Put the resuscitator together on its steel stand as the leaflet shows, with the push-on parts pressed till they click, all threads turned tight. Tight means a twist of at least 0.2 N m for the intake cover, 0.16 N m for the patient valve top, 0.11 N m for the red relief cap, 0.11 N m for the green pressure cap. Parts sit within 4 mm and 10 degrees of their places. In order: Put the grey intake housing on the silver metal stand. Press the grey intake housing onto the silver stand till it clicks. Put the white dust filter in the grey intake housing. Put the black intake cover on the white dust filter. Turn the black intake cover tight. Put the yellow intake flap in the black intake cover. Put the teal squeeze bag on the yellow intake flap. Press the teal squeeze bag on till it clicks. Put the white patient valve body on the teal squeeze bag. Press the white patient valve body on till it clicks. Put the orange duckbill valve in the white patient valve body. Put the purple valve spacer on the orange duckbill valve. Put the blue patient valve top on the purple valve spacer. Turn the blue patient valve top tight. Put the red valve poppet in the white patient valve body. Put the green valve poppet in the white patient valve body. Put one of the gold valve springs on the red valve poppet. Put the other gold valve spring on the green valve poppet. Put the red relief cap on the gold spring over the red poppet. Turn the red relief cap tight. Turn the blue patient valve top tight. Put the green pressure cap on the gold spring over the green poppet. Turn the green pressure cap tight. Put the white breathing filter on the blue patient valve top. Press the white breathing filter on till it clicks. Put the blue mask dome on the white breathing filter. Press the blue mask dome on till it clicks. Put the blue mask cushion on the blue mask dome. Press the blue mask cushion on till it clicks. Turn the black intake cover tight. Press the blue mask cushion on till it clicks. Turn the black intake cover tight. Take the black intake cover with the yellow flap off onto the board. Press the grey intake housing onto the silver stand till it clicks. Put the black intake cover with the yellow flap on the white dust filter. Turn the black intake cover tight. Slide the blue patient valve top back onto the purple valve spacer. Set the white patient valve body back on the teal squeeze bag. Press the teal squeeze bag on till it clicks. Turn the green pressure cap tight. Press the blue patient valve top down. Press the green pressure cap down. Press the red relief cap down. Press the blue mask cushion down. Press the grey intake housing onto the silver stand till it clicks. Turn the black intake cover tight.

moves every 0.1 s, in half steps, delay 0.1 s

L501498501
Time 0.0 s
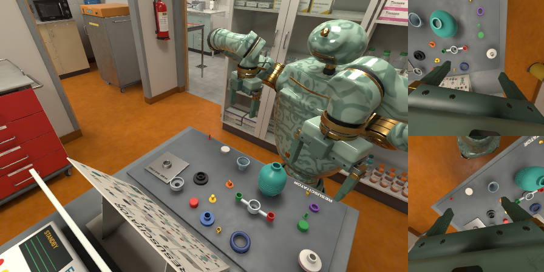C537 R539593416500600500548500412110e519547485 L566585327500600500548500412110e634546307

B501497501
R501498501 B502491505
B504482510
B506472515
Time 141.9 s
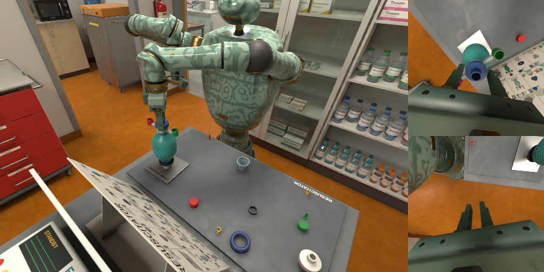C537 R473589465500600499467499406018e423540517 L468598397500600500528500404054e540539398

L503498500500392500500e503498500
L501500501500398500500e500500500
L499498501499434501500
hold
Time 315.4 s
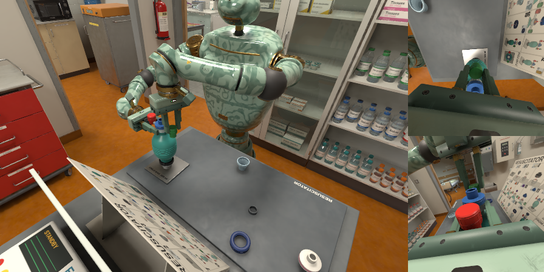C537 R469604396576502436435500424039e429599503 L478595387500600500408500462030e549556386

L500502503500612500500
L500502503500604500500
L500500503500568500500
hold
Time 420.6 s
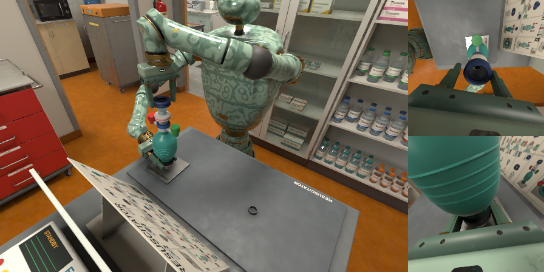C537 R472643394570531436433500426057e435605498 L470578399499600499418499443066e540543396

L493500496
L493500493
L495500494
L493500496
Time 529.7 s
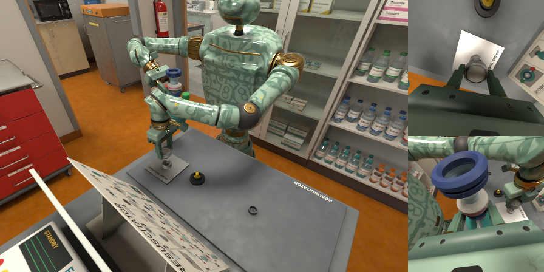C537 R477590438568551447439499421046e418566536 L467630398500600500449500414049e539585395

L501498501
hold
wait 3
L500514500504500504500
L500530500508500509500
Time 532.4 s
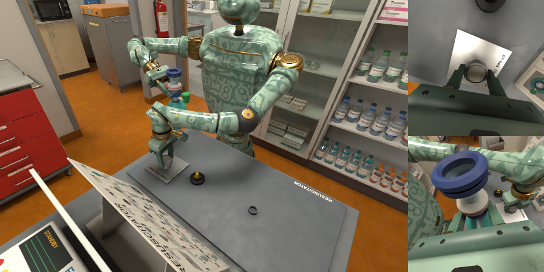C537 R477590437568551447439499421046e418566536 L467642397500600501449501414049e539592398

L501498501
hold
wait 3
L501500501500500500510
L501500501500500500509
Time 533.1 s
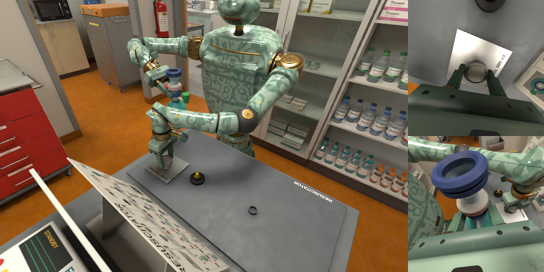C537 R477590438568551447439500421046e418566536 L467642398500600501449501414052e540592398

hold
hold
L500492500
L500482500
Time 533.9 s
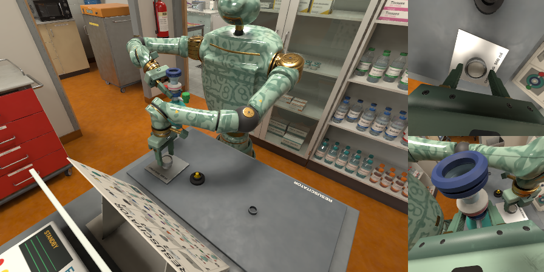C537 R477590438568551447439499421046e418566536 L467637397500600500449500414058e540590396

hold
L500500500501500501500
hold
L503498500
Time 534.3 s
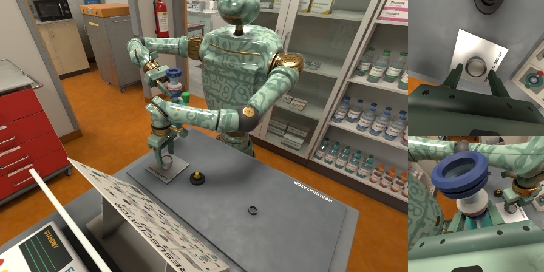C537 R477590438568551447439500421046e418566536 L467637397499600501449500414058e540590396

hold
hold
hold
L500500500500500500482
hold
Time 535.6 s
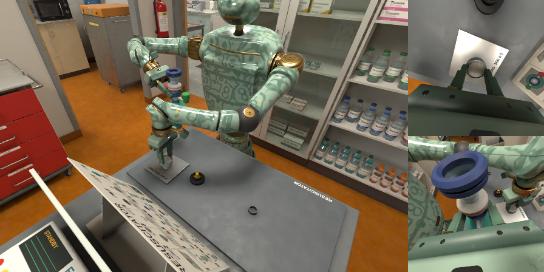C537 R477590438568551447439499421046e418566536 L467638397499600500449500414040e540590396

hold
L500510500
L500516500
L501524499500500497500
L501528499
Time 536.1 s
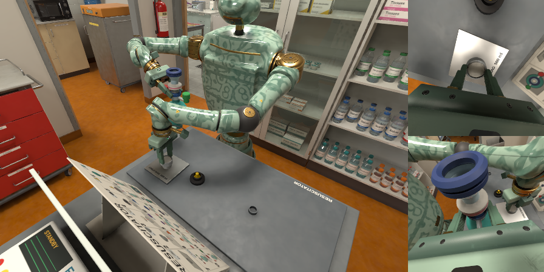C537 R477590438568551447439499421046e418566536 L467638397499600500449500414040e540590397

L501530499
L501530499501500499500
hold
L501528499
L501522499
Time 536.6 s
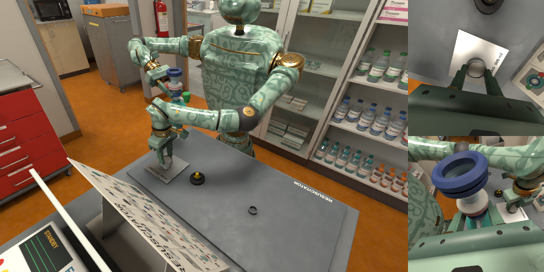C537 R477590438568551447439499421046e418566535 L467638397499600500449500414040e539590397

L501516499
L501508501500500500500
L501504501
L501502501
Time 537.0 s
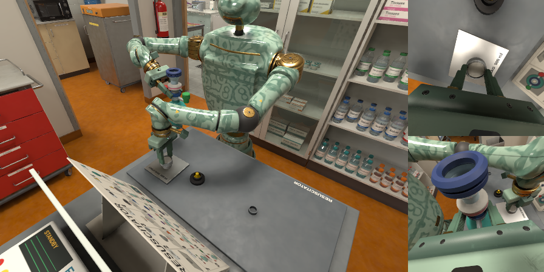C537 R477590438568551447439500421046e418566536 L467638397500600500449500414040e540590396

hold
hold
L501500501500500500517
L501496501
hold
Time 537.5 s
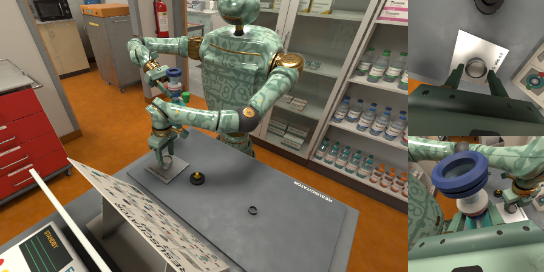C537 R477590438568551447439499421046e418566536 L467638398500600500449500414057e540590396

hold
hold
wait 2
L500508500
L501516501
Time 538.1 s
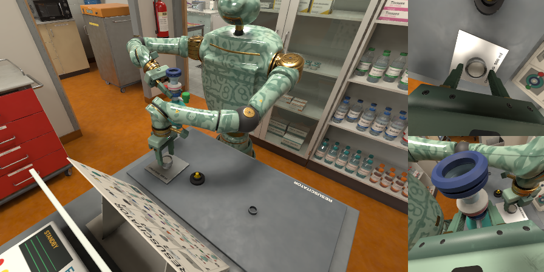C537 R477590438568551447439499421046e418566536 L467638397500600500449500414057e540590396

L501520501
L501520501
Le501514507
hold
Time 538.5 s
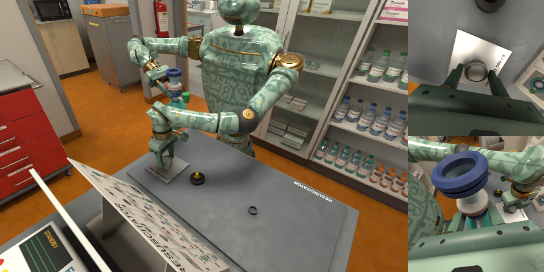C537 R477590438568551447439499421046e418566536 L467642397500600500449500414057e540593397

hold
hold
L500500500499500501497
L500500500499500501496
L503500500500500500500
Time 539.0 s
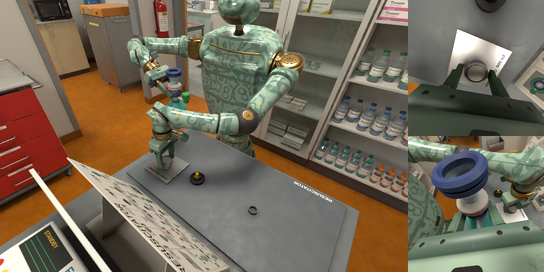C537 R477590438568551447439499421046e418566536 L467642398499600500449499414053e540594398

L503498500500500500497
hold
L501498501500500500497
hold
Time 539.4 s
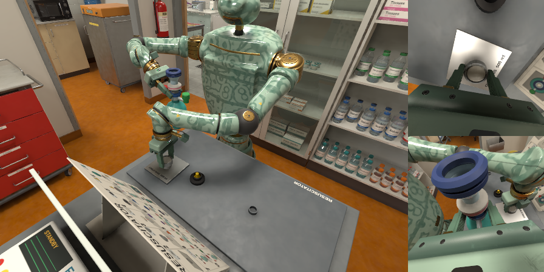C537 R477590437568551447439500421046e418566536 L467642397499600500449499414049e540594397

hold
L501500501500500500496
L501500501500500500509
hold
hold
hold
hold
hold
hold
hold
hold
L501498501
hold
hold
hold
hold
hold
hold
L501496501
hold
hold
hold
hold
hold
hold
hold
L501494501
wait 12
L501492501
hold
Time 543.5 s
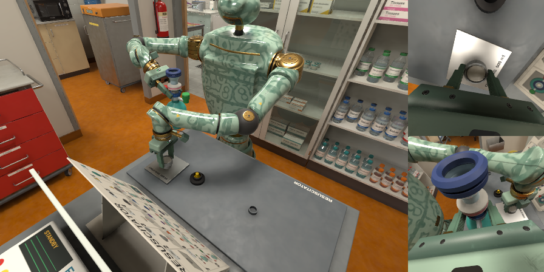C537 R477590437568551447439500421046e418566536 L467642397499600500449499414050e540593397

L501492501500500500509
hold
hold
hold
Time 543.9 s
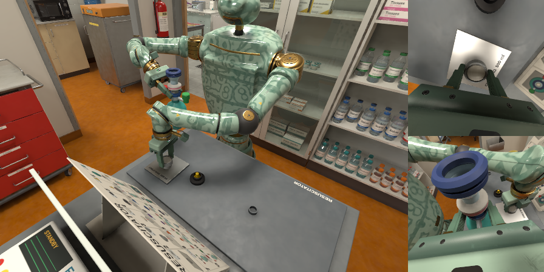C537 R477590437568551447439500421046e418566536 L467641397499600500449500414050e540593397

hold
L501498501500500500519
hold
L501502501
L500500500
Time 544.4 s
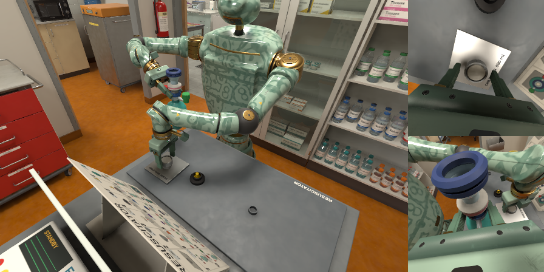C537 R477590438568551447439499421046e418566536 L467641397499600500449500414069e540593397

L501486501
L504470499500498500500
L517468492500490500500
L533474485500480500500
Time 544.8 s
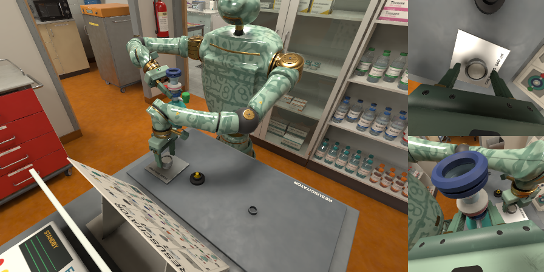C537 R477590438568551447439499421046e418566536 L468638397499600500450500413069e541591396

L543484479500472500500
L546490479500466500500
L546494479500464500500
L546494479500466500500
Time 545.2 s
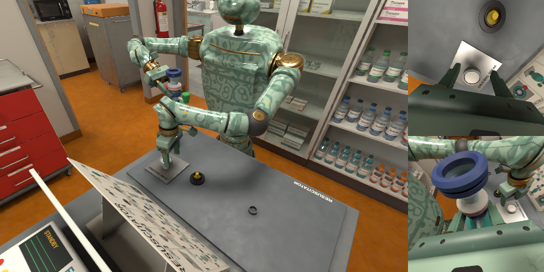C537 R477590437568551447439500421046e418566536 L476635393499600500470499405069e550590389

L547494477501466499500
L547492477501466499500
L547492477500466500500
L547492477500466500500
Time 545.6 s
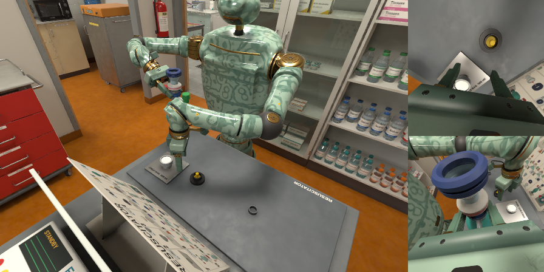C537 R477590438568551447439500421046e418566536 L486634388499600500494500400069e560588383

L549494479500464500500
L546500479500464500500
L539514483501466499500
L529528487501470499500
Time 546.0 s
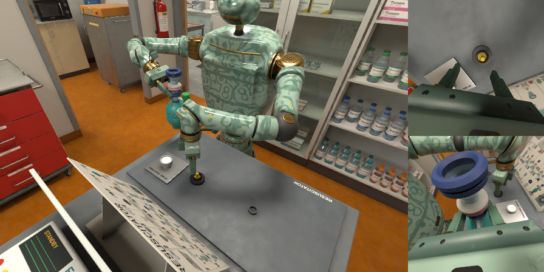C537 R477590438568551447439499421046e418566536 L495634383499600500520500402069e569587380

L517532492500480500500
L507526499500492500500
L501514501
hold
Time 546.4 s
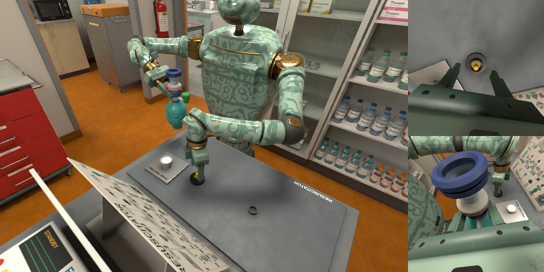C537 R477590437568551447439499421046e418566536 L498640382499600500532501405069e571590380

hold
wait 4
L503512500
L503526500e501522507
L503536500e501528510
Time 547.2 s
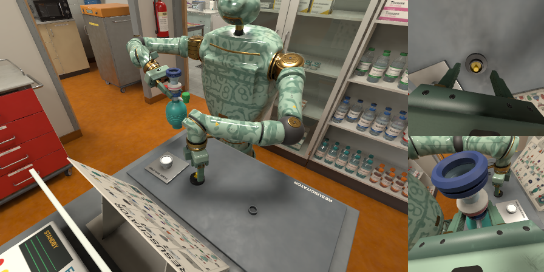C537 R477590438568551447439499421046e418566536 L498641382500600500531500405069e571592380

L501536501e501526510
L501530501
L501520501497498500500
L501510501
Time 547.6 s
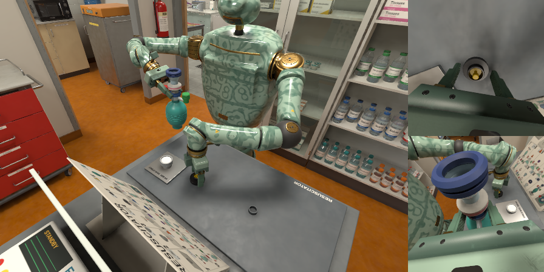C537 R477590438568551447439499421046e418566536 L498648382500600500531500405069e571596382

hold
hold
L500498500500500500497
L500498500500500500496
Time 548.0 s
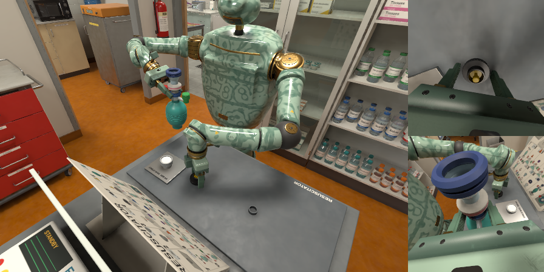C537 R477590438568551447439499421046e418566536 L498649382500600499532500405065e571596382

hold
L501500501500500500497
hold
L501498501500500500497
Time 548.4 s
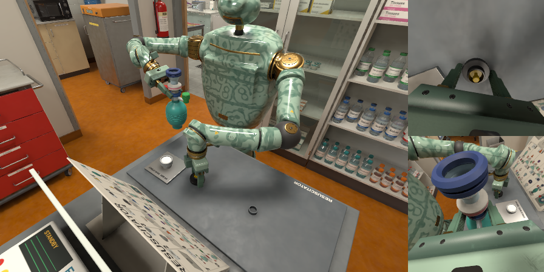C537 R477590438568551447439499421046e418566536 L498649382500600500532500405062e571596382

hold
L500498500500500500497
hold
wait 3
L501482501500498500496
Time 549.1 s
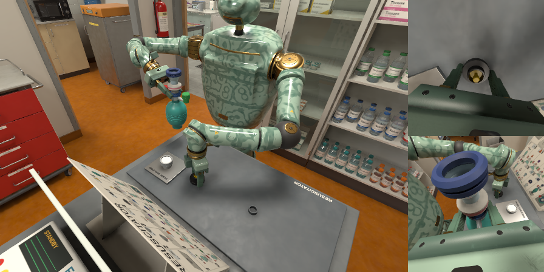C537 R477590438568551447439499421046e418566536 L498649382500600500532500405058e571596382

L499462501500496503509
L489436505498490504500
L473424512498482504500
L443434527498476504500
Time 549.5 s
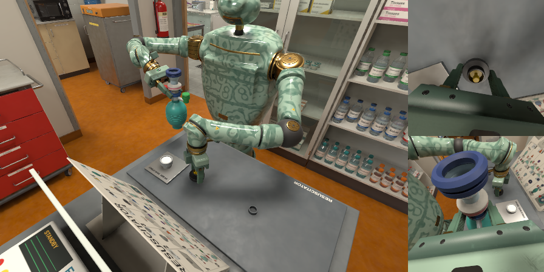C537 R477590437568551447439499421046e418566536 L497640382498600499537500407058e570589380

L415458539497474506500
L400478545497474506500
L401492544496476507500
L414500540497478506500
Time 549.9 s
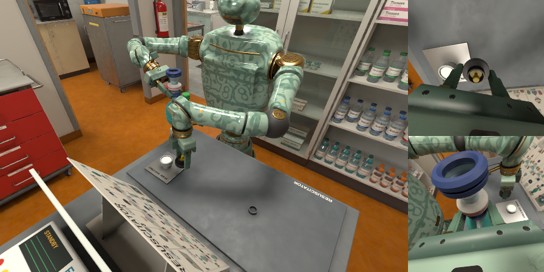C537 R477590438568551447439500421046e418566536 L479632390496600497554500416058e552584386

L430504533497482506500
L453510523498488504500
L474514513498494504500
L490510504
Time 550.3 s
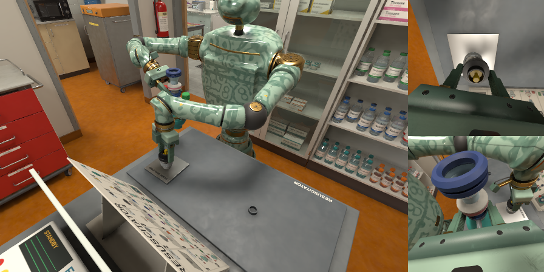C537 R477590438568551447439499421046e418566536 L467634396494600495563500422058e542584392

L499504501
hold
hold
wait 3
L508504506
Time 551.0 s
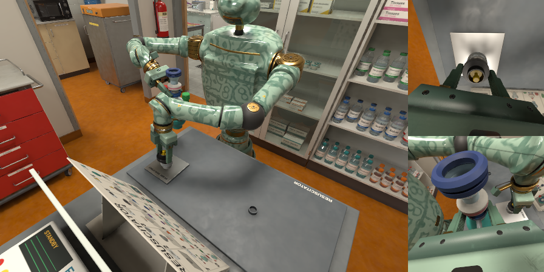C537 R477590438568551447439500421046e418566536 L466635396492600494563500422058e542585392

L515508510500500497500e510514496
L514510509e507514499
L504508504
L501506501
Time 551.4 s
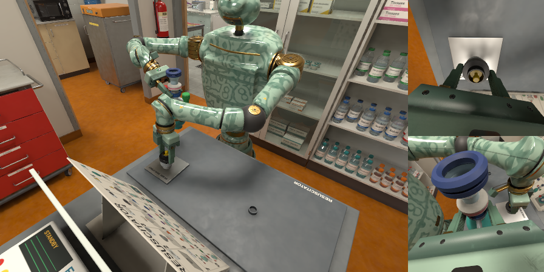C537 R477590437568551447439499421046e418566536 L468637398494600494563500422058e544587392

L501506501
L499502499
L496500498
L496500498501500499500
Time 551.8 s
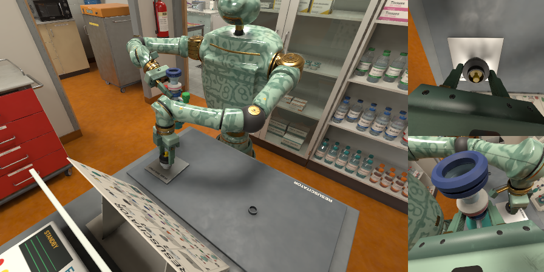C537 R477590438568551447439499421046e418566536 L467638397494600495563500422058e543587393

L499502499504500496500
L500500500507500493500
L500500500506500492500
L501500501503500494500
